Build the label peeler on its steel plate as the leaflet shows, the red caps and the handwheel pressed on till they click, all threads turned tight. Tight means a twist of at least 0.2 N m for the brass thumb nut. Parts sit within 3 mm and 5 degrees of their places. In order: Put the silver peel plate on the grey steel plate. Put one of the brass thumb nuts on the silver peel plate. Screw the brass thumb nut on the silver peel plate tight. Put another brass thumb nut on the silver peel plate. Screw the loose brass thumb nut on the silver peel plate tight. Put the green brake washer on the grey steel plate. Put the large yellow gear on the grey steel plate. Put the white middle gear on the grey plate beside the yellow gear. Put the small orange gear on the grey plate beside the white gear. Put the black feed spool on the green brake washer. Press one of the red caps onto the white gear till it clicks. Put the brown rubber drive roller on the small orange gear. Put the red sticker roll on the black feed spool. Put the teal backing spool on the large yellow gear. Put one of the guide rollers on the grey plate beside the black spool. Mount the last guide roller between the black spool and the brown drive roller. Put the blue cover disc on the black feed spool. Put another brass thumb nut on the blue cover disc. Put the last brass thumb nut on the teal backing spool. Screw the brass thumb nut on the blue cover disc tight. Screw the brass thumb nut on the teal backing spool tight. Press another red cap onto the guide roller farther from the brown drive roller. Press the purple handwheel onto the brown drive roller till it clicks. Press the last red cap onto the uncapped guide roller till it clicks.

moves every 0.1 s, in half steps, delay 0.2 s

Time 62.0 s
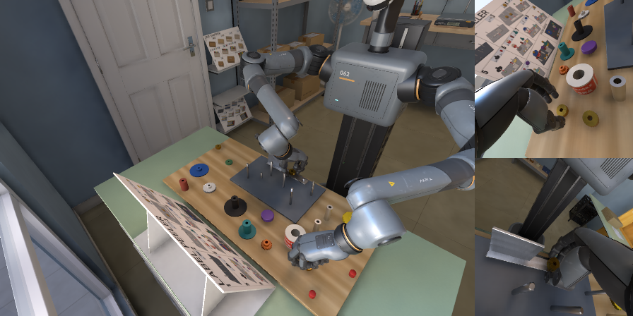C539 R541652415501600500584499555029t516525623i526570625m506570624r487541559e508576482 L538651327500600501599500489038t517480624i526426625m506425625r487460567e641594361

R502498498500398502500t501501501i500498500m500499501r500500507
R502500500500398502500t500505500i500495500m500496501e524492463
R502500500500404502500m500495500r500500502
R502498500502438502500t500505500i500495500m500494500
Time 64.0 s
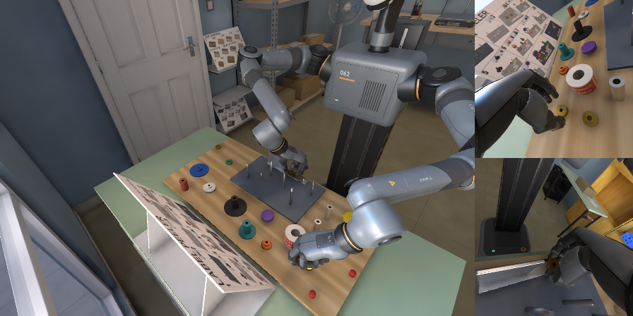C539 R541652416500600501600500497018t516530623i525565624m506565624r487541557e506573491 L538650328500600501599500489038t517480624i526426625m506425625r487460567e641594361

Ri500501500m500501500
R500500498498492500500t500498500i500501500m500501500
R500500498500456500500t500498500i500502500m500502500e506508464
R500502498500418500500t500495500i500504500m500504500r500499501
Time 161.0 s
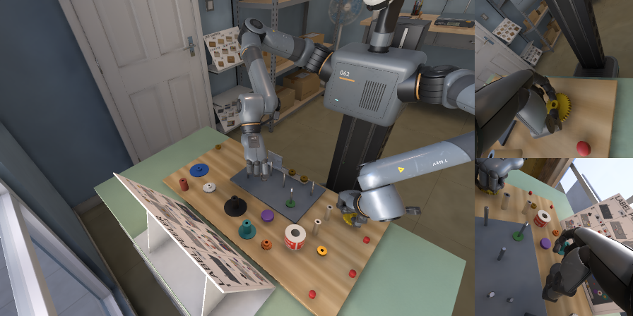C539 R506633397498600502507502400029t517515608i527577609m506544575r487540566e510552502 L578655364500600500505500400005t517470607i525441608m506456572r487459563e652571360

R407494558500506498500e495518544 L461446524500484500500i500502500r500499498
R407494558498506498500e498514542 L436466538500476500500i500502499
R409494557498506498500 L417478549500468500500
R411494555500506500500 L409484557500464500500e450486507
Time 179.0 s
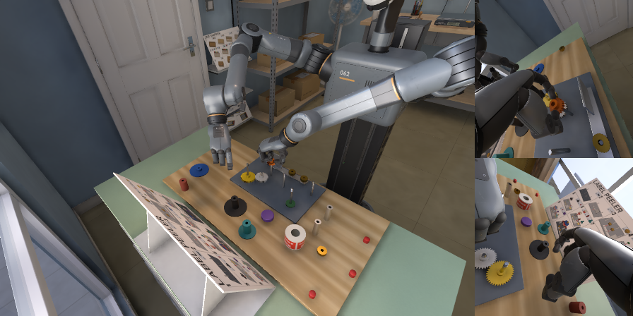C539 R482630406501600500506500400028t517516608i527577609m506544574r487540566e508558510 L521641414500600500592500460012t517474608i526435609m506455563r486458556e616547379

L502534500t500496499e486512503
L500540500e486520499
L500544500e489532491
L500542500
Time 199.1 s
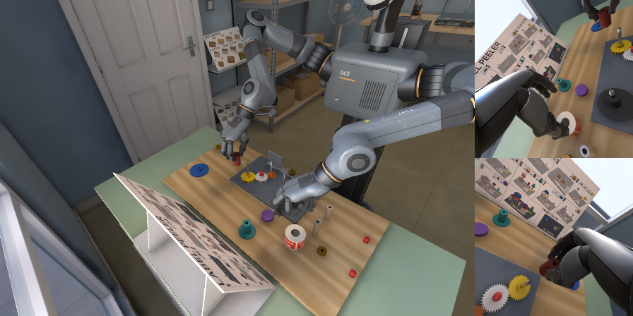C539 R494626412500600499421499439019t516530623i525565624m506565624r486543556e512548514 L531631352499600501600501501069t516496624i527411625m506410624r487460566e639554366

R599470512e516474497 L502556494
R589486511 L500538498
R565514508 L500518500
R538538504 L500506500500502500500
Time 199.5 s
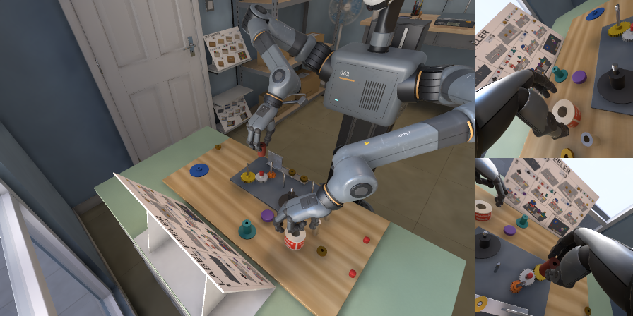C539 R516619415500600499421499439019t516530623i525565624m506565624r486543556e515544517 L532643348500600501600500498069t516496624i527411625m506410624r487460566e638562363

R516546503 Le496494502
R502536502t503521493i499489497m500490496
R500518500
R500504500
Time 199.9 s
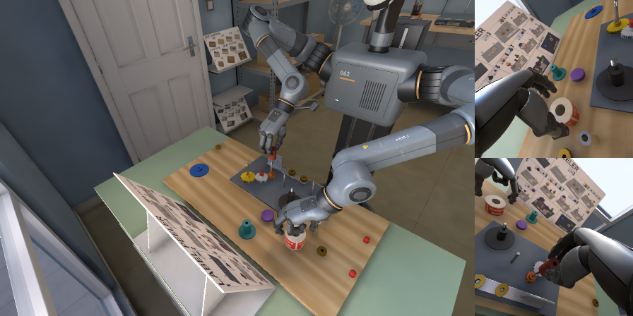C539 R523626416500600500421500439019t516530623i525565624m506565624r486543556e514544512 L532644348500600501600500497069t516496624i527411625m506410624r487460566e637563363

hold
hold
hold
Rt503520494
R498500502
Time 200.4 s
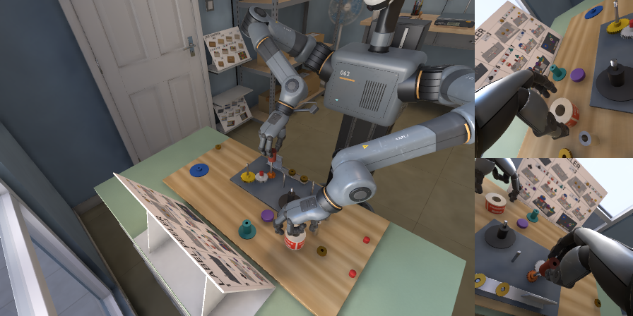C539 R523628416500600500421500439019t516530623i525565625m506565624r486543556e513545512 L532644348500600500600500497069t516496624i527411625m506410624r487460566e637563363

hold
Ri499490497m500491497
R500500500t503519494
hold
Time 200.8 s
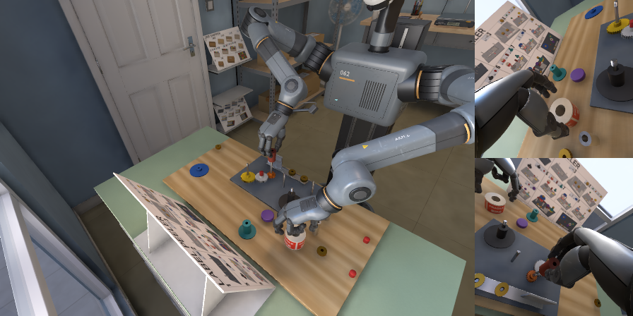C539 R523628416500600500421500439019t517529623i525565624m506565624r486543556e513545512 L532644348500600500600500497069t516496624i527411625m506410624r487460566e637563363

hold
R500500500 L500508500
R500502500496500500500 L500520500
R500504502494498498500t502518494i499491497 L500526500
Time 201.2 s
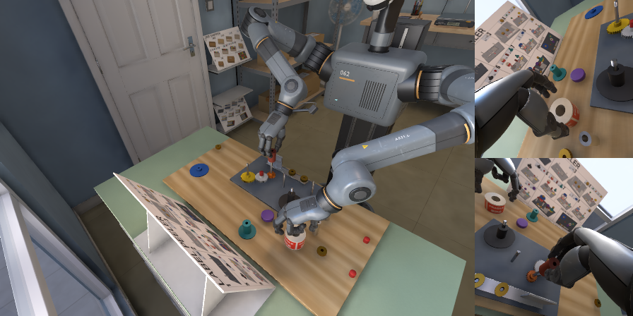C539 R523628416500600500421500439019t517529623i525565624m506565624r486543556e513545512 L532644348500600500600500497069t516496624i527411625m506410624r487460566e637563363

R498504502 L500524500500498500500t500499500i500502500m500502500
R500502500498500500500 L500522500t500493500i499507500m500507500
R500500500t502519494i499490497 L500518500i499505500
R502504500t502520493i499489497m500490496 L502510500t501491500i500504500m500504500r500500499
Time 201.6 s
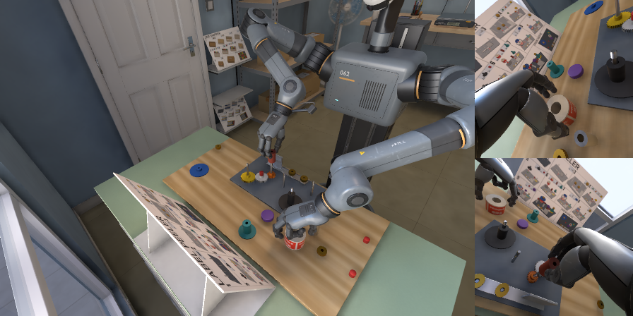C539 R522629416501600497421499438019t517530623i525565624m506565624r486543556e513546513 L532650348500600500600500498068t517496624i527411625m506411624r487460566e636565363

R500512500 Lt500501500r500500501
R500524500 L500500500t500497500i500505500m500504500
R500536502e493510486 Lt500492500m500505500r500499500
R500546500e491514483 Lt502474496i499512499m500512498r500500497
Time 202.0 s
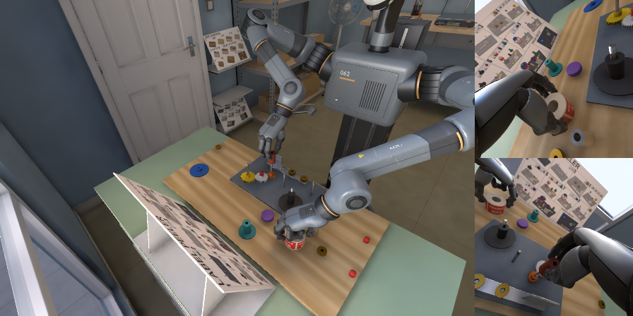C539 R522631416501600497421498438019t517530623i525565624m506565624r486543556e512547513 L532652348500600501600500498057t517490624i527416625m506416624r487460566e635566363

R500550500e491518479 Lt503463491i499517498m500517496
R500542500 Lt503468493i499516498m500515496r500500497
R500528500 Lt502473494i499515498r500500497
R500514500 Lt502480496i499512498m500512497r500500497
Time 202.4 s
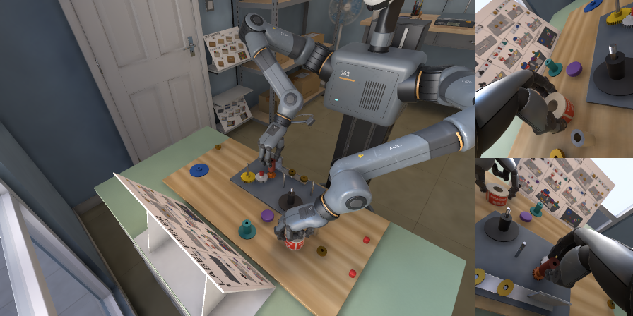C539 R522640416501600497421499438019t517530623i525565624m506565624r486543556e511550509 L532652348500600500600500498049t517485624i527420625m506419624r487460564e635566363

Lt501486498i499508499m500509499r500500497
Lt501490499i500506499m500507499r500500497
Lt501492500i500504500m500505500
Rt502517495i499490497m500491497 L500498500t501495500i500503500m500504500r500499497
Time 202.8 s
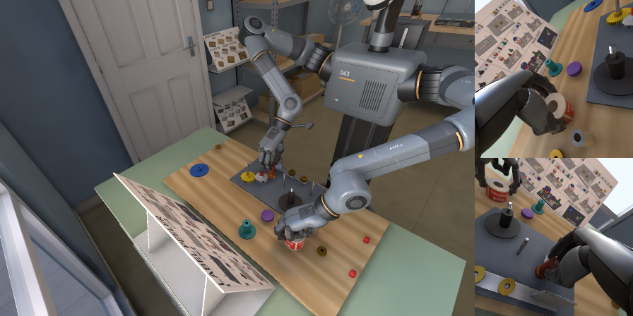C539 R522643416501600496421498438019t517530623i525565624m506565624r486543556e510552507 L532652348500600500600500498050t516486624i527420625m506420624r487460561e635566363

Rt501507498i500496499m500496499 L500482500i500502500m500503500r500499499
R500500500500502500500t500499500i500501500m500501500 L500460502t501493499i500503500m500504499
Rt500499500 L501438522t501491499i500504500m500505499r500499500
Rt500499500i500502500m500502500 L503428550t501489499i500505500e519446513
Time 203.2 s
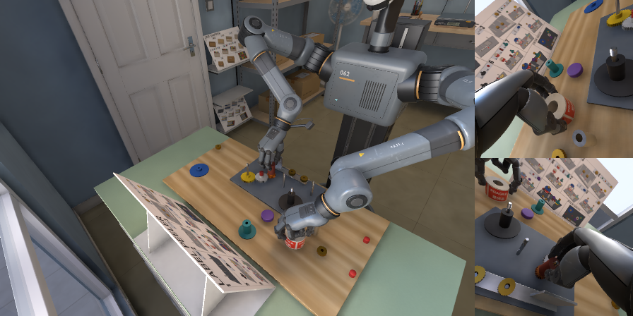C539 R522643416501600496421498439020t517529623i525565624m506565625r486543556e510552507 L532649348500600500600500498051t517488624i527420625m506420625r487459558e636565363

Rt500499500i500503500m500502500 L506428572m500506499r500499499
R500498502t500496500i500505500m500505500 L507432586r500499499
R500482500t500495500m500505500r500499504 L507436590
R500460500500498500500t500498500i500501500m500502500r500499505 L507440588t501490499m500505499r500500499
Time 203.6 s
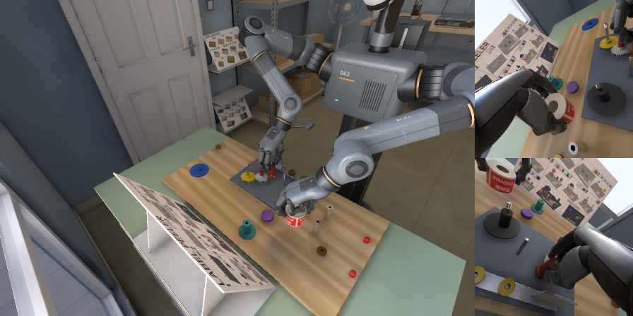C539 R522643416501600496421499439024t517527623i525568625m506567625r486543556e510552507 L533634359499600500600501498051t517487624i527420625m506420625r487458558e640555365

R498452494500496500500t500494500i500504500m500505500r500497507 L507456578e507462518
R493460486500494500500t500492500i501507500m500507500r500498507 L506476562e501472514
R484472473502484500500r500499505 L502512536t501491499i500504499e492492506
R478480465504472502500r500500503 L501546514
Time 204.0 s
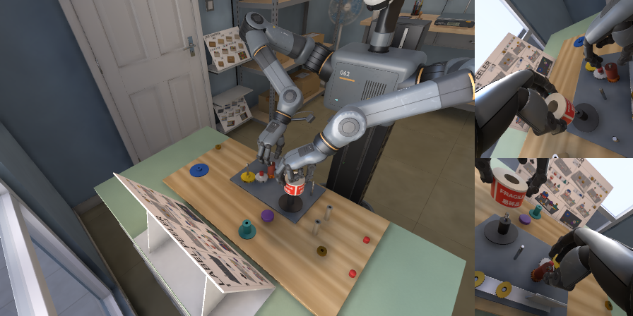C539 R522635415501600496422498438034t516522623i526572625m506572625r487541562e511549510 L534623377500600500600500498051t517487624i527420625m506420625r486457557e643545369

R473484458504466502500 L500556502
R471486452502464502500e503492484 L500544500
R478490461502470500500 L500526500
R484492475502480500500
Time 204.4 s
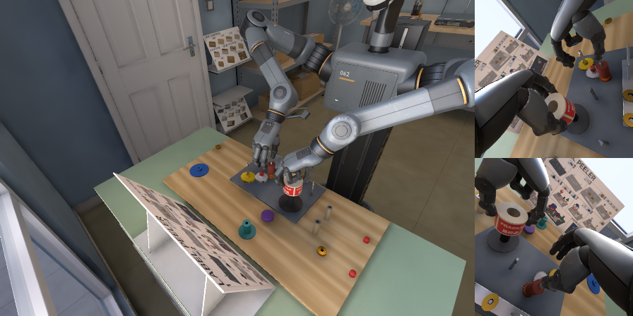C539 R517631407501600499437500423046t516516623i526578625m506578625r487540566e512548510 L534632380500600501600500498051t517487623i527420624m506420625r486457557e641546369

R491496486
R496498496498498500500
R500500500
hold
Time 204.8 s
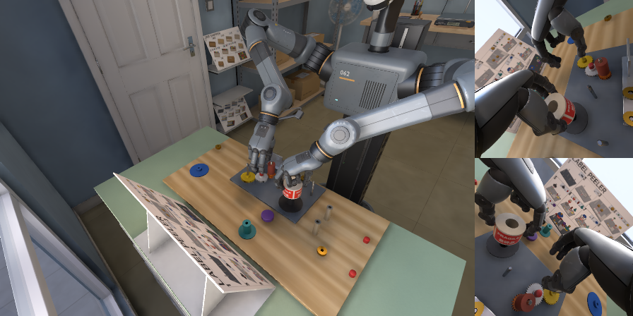C539 R514630402501600500447501415046t516515623i526578625m506578625r487540566e512546506 L534634380500600501600500498051t517487623i527420624m506420625r486457557e640548369

hold
hold
L502504500496500500500
L502508502492500500500
L500514502
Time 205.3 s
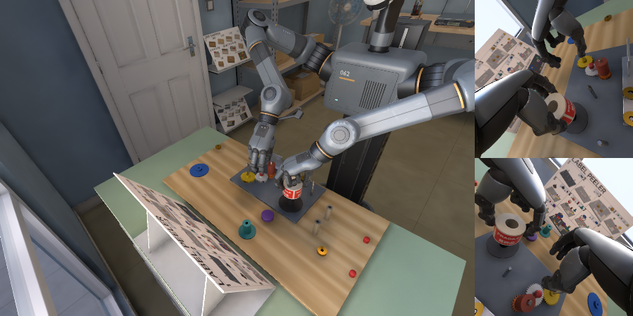C539 R514630402501600500447500415046t516515623i526578625m506578625r487540566e512547507 L534634380500600500600500498051t517487623i527420624m506420625r486457557e640548369

L500522502
L500538500
L500550500
L500544500
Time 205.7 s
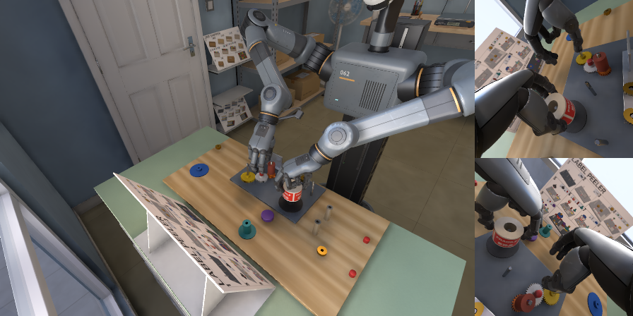C539 R514630402501600500447500415046t516515623i526578625m506578625r487540566e512547507 L535638381500600497600500498051t517487623i527420624m506420625r486457557e639549368

L500530500
L500514500500502502500
hold
Lt500490499
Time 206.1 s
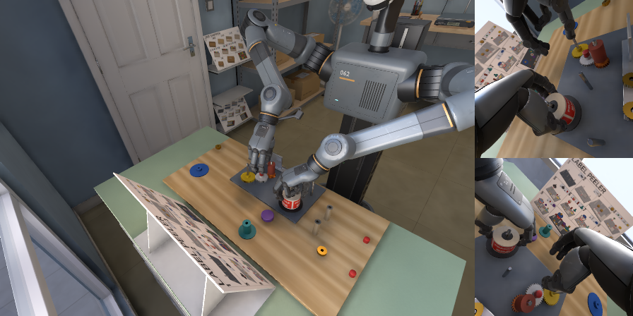C539 R514630402501600500447500415046t516515623i526578625m506578625r487540566e512547507 L535647380500600497600500498051t517488623i527420624m506420625r486457557e637556366

hold
Lt500492500i500503500m500504499
Lt500497500i500501500m500501500
L500500500500502500500t500501500i500499500m500499500e496492504
Lt500501500i500499500m500499500
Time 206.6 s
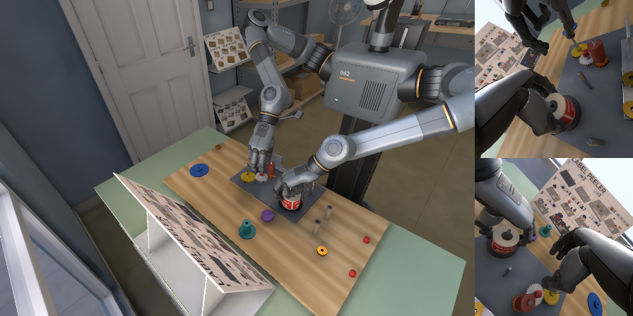C539 R514630402501600500447500415046t516515623i526578625m506578625r487540566e512547507 L535647380499600497600501497051t517488623i527420624m506420625r486457557e637557365

Lt500502500i500498500m500498500
Lt500502500i500497500m500498500
L502496500t501505500i500495500m500495500r500501502
L502480500500498500500t500504500r500501505
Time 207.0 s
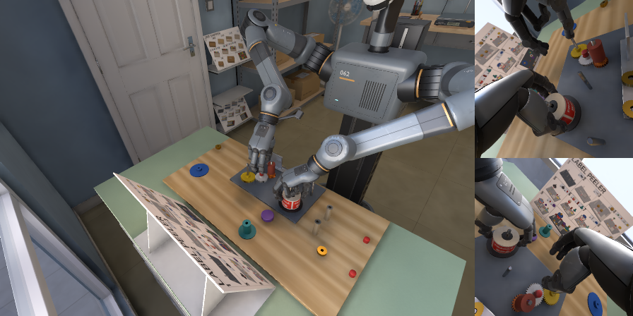C539 R514630402501600500447500415046t516515623i526578625m506578625r487540566e512547507 L535647380499600497600501496055t516490624i527418624m506418625r486457557e637556366

L500460500t500502500r500501505
L500444500r500501506
R500500498t500503500i500497500m500497500 L504438496t500496500i500504500m500503500r500501506
R495504482t501505500i500498500m500498500 L513450479t500491500i499509500m500509500
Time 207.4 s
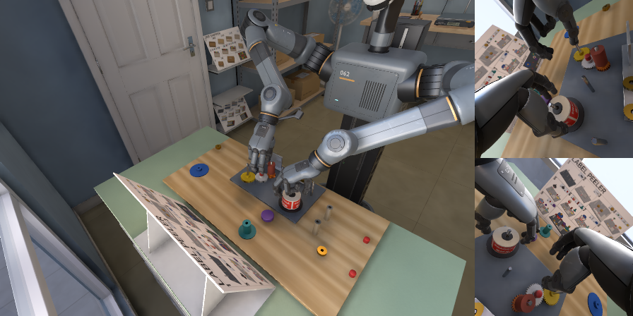C539 R514630402501600500447500415046t516515623i526578625m506578625r487540566e512547507 L535641380499600497600501497063t517493624i527414624m506414625r487459561e638553367

R488510461t501516498i499493499m500493498r500500498 L522470463t500488500i499512500m500512500
R478518435t500502500i500499500m500499500r500500501e502508436 L527496448502500498500t500489500i499512500m500512500e526492500
R471524418t501511498i499493499m500493499r500500499e505514420 L531512442t500490500i500505500m500505500e524502495
R467526412t500494501i500501500m500501501r500500501e509522415 L530520440502500498500t500498500i500505500m500505500e525512490
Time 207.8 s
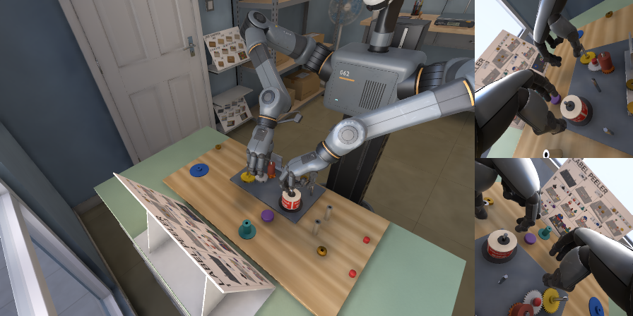C539 R512631397501600500447500415033t517524623i526574624m506573624r487540565e512547503 L538632375499600497600501497044t517484624i526424625m506423625r487460566e643547369

R469526414r500500501 L531520442t500498500e525518488
R469524414i500503501 L531518444502500500500t500499500i500502500e525522488
R469522416498500502500 L531520446502498500500t501487498i500506499m500506498r500500498e523524489
R471522418 L524522459t500499500i500500501m500501500r500500501e515520491
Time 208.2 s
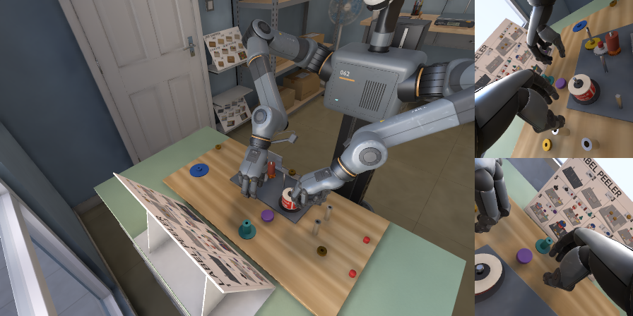C539 R505637378502600501447501415035t517521623i526573624m506573624r487540566e514551485 L545636362500600499600500497033t517479624i526430625m506429625r487460567e649549367

R471522424 L514518471t501492498i500504499m500505498r500500499e506510496
R479516443 L507510488t500504501i500498501m500498501r500500501
R486508467 Li500499500
R491502486
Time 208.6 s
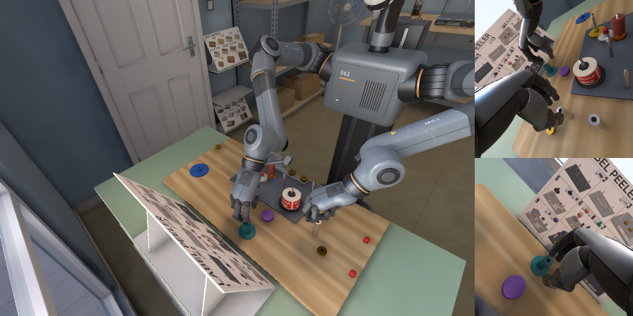C539 R499642361502600501447501415038t517520623i526574625m506574624r487540567e519561468 L549640354500600500600500498023t517472623i525433624m506433624r487460566e652552365

R498500496 L500498502i500499500
hold
hold
R500516500
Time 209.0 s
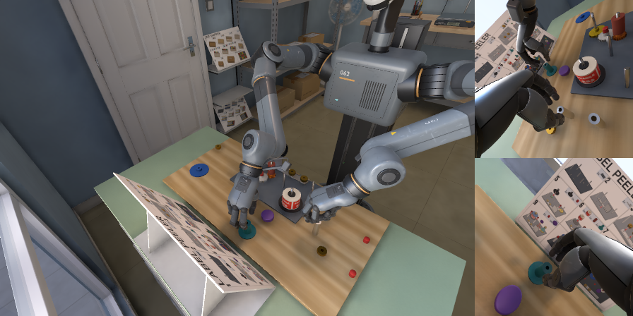C539 R498643358501600500447501415038t517520623i526574625m506574624r487540567e521565464 L549640354500600500600500498028t517476624i526431625m506431625r487460567e652553365

R500530500t500503500i500496500m500497500
R500534500t500509500i499491500m500492500 L500500500
R500526498t500512500i499488500m500488500
R500516500t500510499i500495499m500496499r500500499
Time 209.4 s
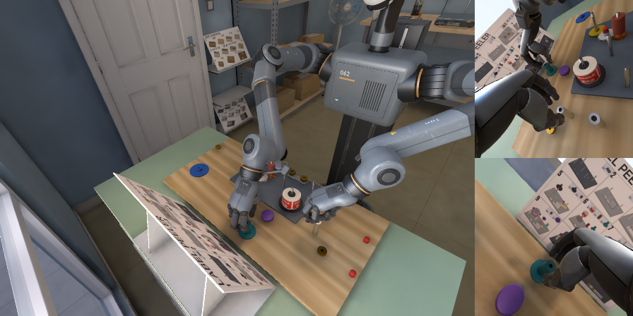C539 R498647358501600500447501415035t517521623i526572625m506572624r487540567e521567464 L549640354500600500600500498028t517476624i526431625m506431625r487460567e652553365

Rt500499500i500497500m500499500r500500499
Rt501509497i499493498m500495498
Rt502523492i499485496m500487496r500500497
Rt504534486i498481493m500483493
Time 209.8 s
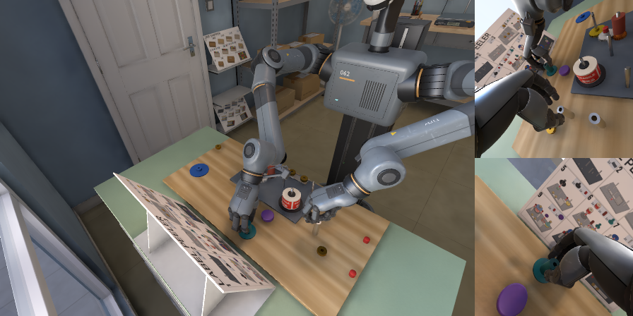C539 R498650358501600500447500415022t517528623i525565625m506566624r487540566e521569463 L549640354500600500600500498028t517476624i526431625m506431625r487460567e652553365

Rt503527490i499486495m500487495r500500497
Rt503526491r500500497
R500498500t503524492i499488496m500488495r500500497
R500486500t503522493i499489497m500489496r500500497
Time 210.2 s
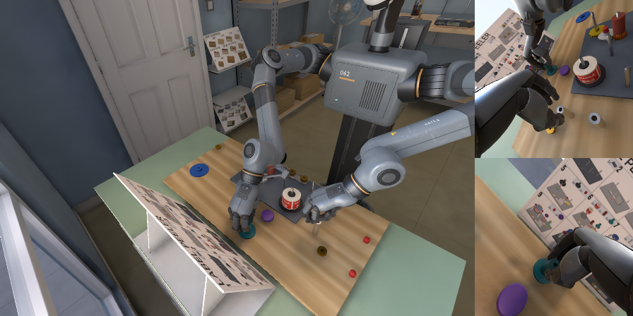C539 R498650358501600500447500415017t517530623i525562624m506564624r487540563e521569463 L549640354500600500600500498028t517476624i526431625m506431625r487460567e652553365

R500472506t502520493i499490497m500490496r500500497
R502460532500496500500t502518494i499491497m500491496e486458533
R504458560500490500500t502516495m500491497r500501498e475446558
R503458582500488500500r500501498e471444578
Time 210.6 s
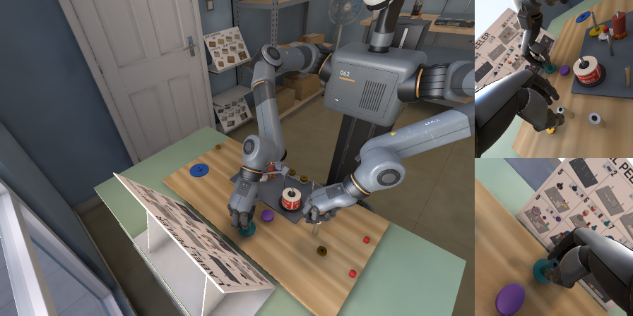C539 R498646359501600500447500415017t517530623i525563625m506564624r487541559e520567464 L549640354500600500600500498028t517476624i526431625m506431625r487460567e652553365

R503462592500488500500t502518495
R506462594502488498500t502520494i499489497m500489496r500501499
R506464594502488498500t502521493i499489496m500489495
R506462594502488500500r500501499
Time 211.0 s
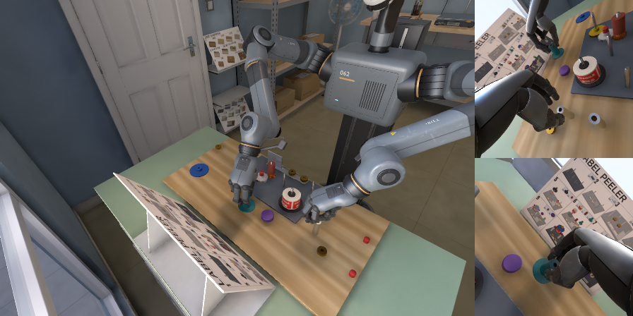C539 R499637376500600499455499411017t517529623i525562625m506564625r487541557e514556480 L549640354500600500600500498028t517476624i526431625m506431625r487460567e652553365

R506462594502486500500t502520494i499490497m500490496e496470598
R504462594502486498500e504474598
R504466594502488498500e508484600
R505476586502488500500e509494592
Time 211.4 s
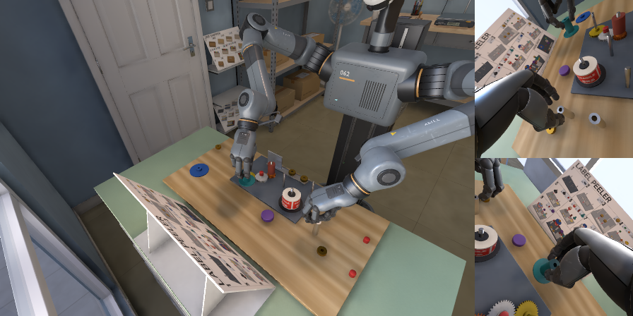C539 R500629396500600499463499407017t517529623i525562625m506564624r486543556e512549501 L549640354500600500600500498028t517476624i526431625m506431625r487460567e652553365

R504488572502490500500t502518494
R503506546502494500500i499491497m500491496
R501520522t502517494
R500518506t501514496i499493498m500493497
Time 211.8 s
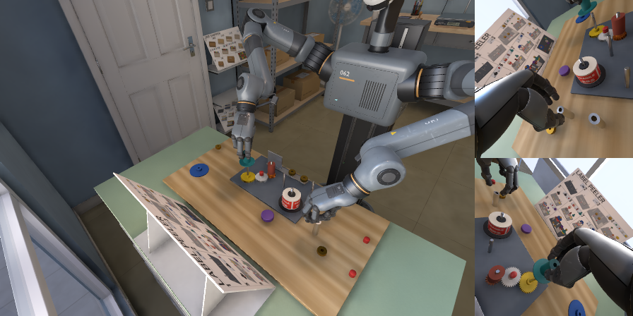C539 R500624413500600499470499405017t517529623i525562625m506564624r486543556e513547521 L549640354500600500600500498028t517476624i526431625m506431625r487460567e652553365

Rt501512497i500494498m500494498
Rt501514496i500493498m500493497
hold
hold
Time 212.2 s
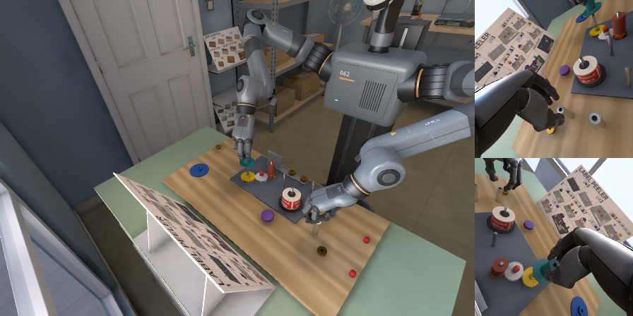C539 R501627415500600500471500404018t517529623i525562625m506564624r486543556e513549523 L549640354500600500600500498028t517476624i526431625m506431625r487460567e652553365

Rt502515496
R500504500 L500506500
R502510500t502516495 L500516500502500500500
R502520500 L502524502
R502532498 L500526502
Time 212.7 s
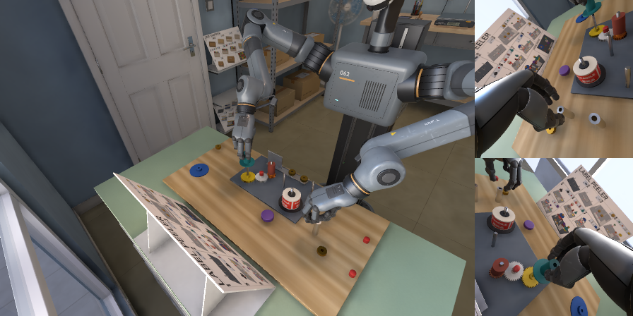C539 R501627415500600500471500404018t517529623i525562625m506564624r486543556e513549523 L549641354500600500600500498028t517476624i526431625m506431625r487460567e652553365

R500544500i499492497m500492497 L500524500t500493500i499506500m500506500
R500554500 L500520500t500488500i499512500m500511500
R500550500 L500512500t500494499i500503499m500503499
R500536500e493510488 L500504500t501481494i499510497m500509496r500500498
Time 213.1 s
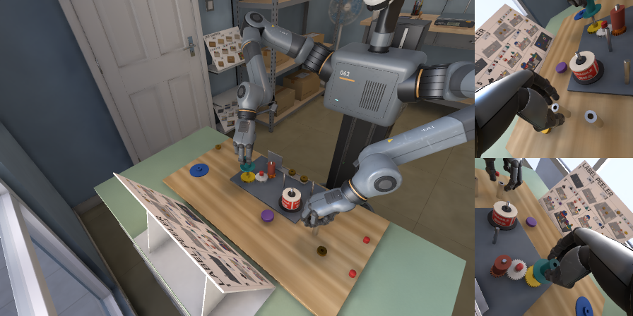C539 R501634414500600500471500404018t517529623i525563625m506564624r486543556e511551521 L549646354500600500600500498027t517475624i525432625m506431625r487460567e651555364

R502520502t502517495i499491498m500491497e496506494 Lt500500499i500502500m500504500r500500501
Re498504500 Lt501491498i499507499m500506499r500500499
R500502502i499491497 Lt503478492i499513496m500512496r500500498
Lt505463482i499519492m500517491
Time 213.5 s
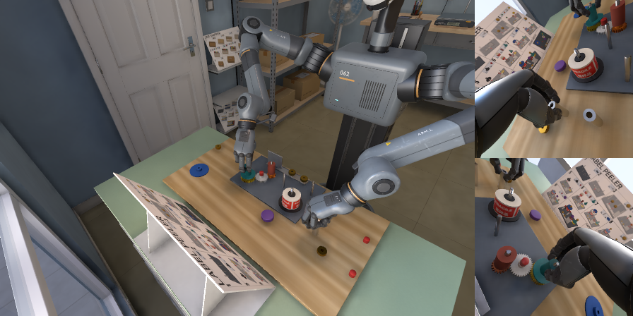C539 R501642414500600500471500404017t517529623i525563625m506564624r486543556e510554519 L549648354500600500600500498010t517465623i525439624m506438624r487460566e650555364

R500500500t501516495 Lt504466483i499517493m500516492r500500497
Rt501508498i500496499m500496498 L500488500t503470486i499515494r500500497
Rt500501500i500500501m500500501 L500468500t503474488i499513495m500515492
R500500500t500499500i500501500m500501500 L503454510500502500500t502476490i499511496m500514493r500500497
